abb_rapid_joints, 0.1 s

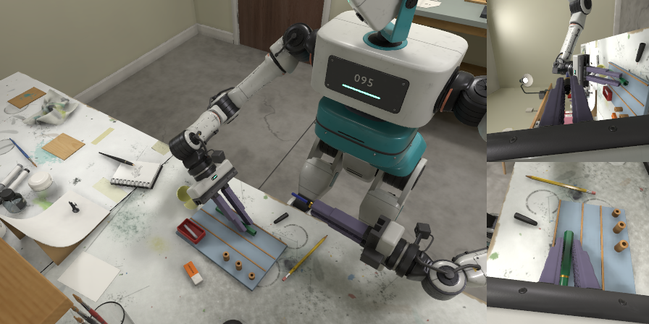R joints 42 31 -30 88 -95 89 -57, 505 -96 30, 0 71 -71, 100 1 0, 16. L joints 71 61 -86 99 -3 52 172, 450 73 182, 0 -100 -1, -12 1 -99, 11. Torso joints 239. Base. Camera 874 245 790, -51 -46 -72, -64 77 -4
T_ROB_R: MoveAbsJ [42.1,30.6,-29.7,88.0,-95.0,88.8,-56.6], vmax, fine, tool0;
T_ROB_R: g_MoveTo 16.3;
T_ROB_L: MoveAbsJ [70.6,60.6,-86.5,98.9,-2.6,51.6,172.1], vmax, fine, tool0;
T_ROB_L: g_MoveTo 10.7;
Set_torso [239.4];
Set_base [0.0,0.0,0.0];

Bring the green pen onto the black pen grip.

T_ROB_R: MoveAbsJ [42.8,30.7,-29.6,88.3,-94.7,89.3,-55.9], vmax, fine, tool0;
T_ROB_R: g_MoveTo 0.0;
T_ROB_L: g_MoveTo 0.1;
